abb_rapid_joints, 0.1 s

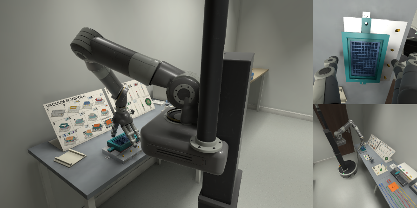R joints -17 64 -50 113 -90 -53 -56, 494 -198 867, 0 0 -100, -98 20 0, 152, tips 0 -91 177, 30 122 160, 0 90 178, -30 123 158. Torso joints 883. Base. Camera -165 668 1467, 42 -84 -34, -89 -45 -1
MoveAbsJ [-16.8,63.8,-49.6,113.5,-90.5,-52.6,-55.7], vmax, fine, tool0;
g_MoveTo 152.3;
Set_thumb [0.0,-90.6,176.8];
Set_index [30.3,121.9,159.5];
Set_middle [0.0,89.9,178.2];
Set_ring [-30.3,123.3,158.1];
Set_torso [882.5];
Set_base [0.0,0.0,0.0];

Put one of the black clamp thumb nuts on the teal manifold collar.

MoveAbsJ [-17.0,63.5,-49.9,113.6,-90.8,-52.8,-55.5], vmax, fine, tool0;
g_MoveTo 147.7;
Set_thumb [0.0,-83.6,175.8];
Set_index [30.3,124.8,156.5];
Set_middle [0.0,81.9,178.1];
Set_ring [-30.3,123.9,157.4];
